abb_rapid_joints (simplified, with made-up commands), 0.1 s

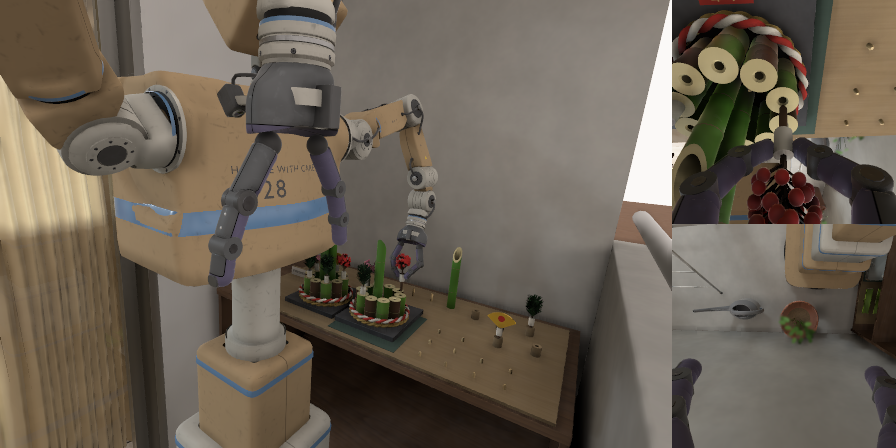R joints 141 34 -110 114 -83 42 75, 324 -248 465, 0 0 -100, 0 100 0, 126, tips 0 -74 146, 0 74 147. L joints 3 112 -73 112 -15 25 -82, 104 491 170, 1 -41 -91, 100 2 0, 11, tips 0 14 146, 0 -14 146. Torso joints 604. Base. Camera 533 -480 560, -56 80 -23, 81 59 5
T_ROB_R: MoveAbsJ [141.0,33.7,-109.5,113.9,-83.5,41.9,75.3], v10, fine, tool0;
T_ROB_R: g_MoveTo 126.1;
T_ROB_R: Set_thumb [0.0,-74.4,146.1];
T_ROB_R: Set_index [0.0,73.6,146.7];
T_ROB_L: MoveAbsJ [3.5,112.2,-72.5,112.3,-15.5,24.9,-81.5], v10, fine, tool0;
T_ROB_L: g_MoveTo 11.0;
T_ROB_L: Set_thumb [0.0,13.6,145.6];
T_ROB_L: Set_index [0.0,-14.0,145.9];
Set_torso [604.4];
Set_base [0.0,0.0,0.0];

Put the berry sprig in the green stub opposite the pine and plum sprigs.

T_ROB_L: MoveAbsJ [3.2,110.6,-72.4,110.1,-15.5,26.6,-82.1], v100, fine, tool0;
T_ROB_L: g_MoveTo 0.0;
T_ROB_L: Set_thumb [0.0,6.2,142.8];
T_ROB_L: Set_index [0.0,-3.0,141.5];
Set_base [0.1,0.0,0.0];
